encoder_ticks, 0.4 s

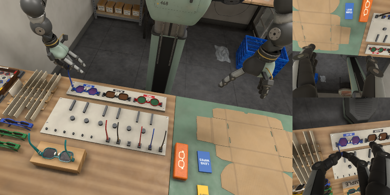R joints 111 85 -119 106 -83 9 22, 383 -476 165, -8 15 -98, 3 99 15, 0, tips 0 -8 144, 23 78 144, 0 7 146, -23 88 140. L joints 137 46 -131 113 -75 27 -121, 486 289 327, 0 0 -100, 0 -100 0, 126, tips 0 76 145, 23 -74 147, 0 -74 147, -23 -74 147. Torso joints 781. Base. Camera 991 -34 815, -61 -4 -79, -16 98 8
3315,3014,690,3254,1104,2154,2297,0,0,-8,144,23,78,144,0,7,146,-23,88,140,3610,2574,557,3331,1199,2353,667,126,0,76,145,23,-74,147,0,-74,147,-23,-74,147,781,0,0,2048

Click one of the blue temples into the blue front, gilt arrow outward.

3314,3012,691,3256,1106,2154,2302,0,0,17,128,23,78,144,0,-33,117,-23,89,141,3610,2575,557,3331,1199,2353,667,126,0,76,145,23,-74,147,0,-74,147,-23,-74,147,781,0,0,2048
